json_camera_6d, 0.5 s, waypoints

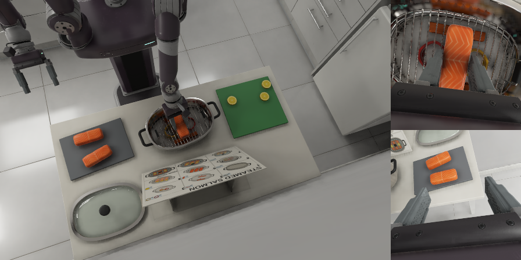R -563 -160 974, 24 91 34, -95 29 -11, 94. L -65 -27 1136, 14 64 75, -90 39 -17, 45. Base. Camera 1128, 6 -32 -95
{"right": {"position": [-0.563, -0.160, 0.974], "rotation": [0.200, 0.301, -0.932, -0.951, 0.290, -0.111], "gripper": 0.094}, "left": {"position": [-0.065, -0.027, 1.136], "rotation": [0.410, 0.655, -0.635, -0.902, 0.395, -0.175], "gripper": 0.045}, "base": [0.000, 0.000, 0.000]}

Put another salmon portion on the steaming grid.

{"right": {"position": [-0.563, -0.160, 0.974], "rotation": [0.200, 0.301, -0.932, -0.951, 0.290, -0.110], "gripper": 0.094}, "left": {"position": [-0.066, -0.028, 1.133], "rotation": [0.402, 0.658, -0.637, -0.906, 0.388, -0.172], "gripper": 0.060}, "base": [0.000, 0.000, 0.000]}
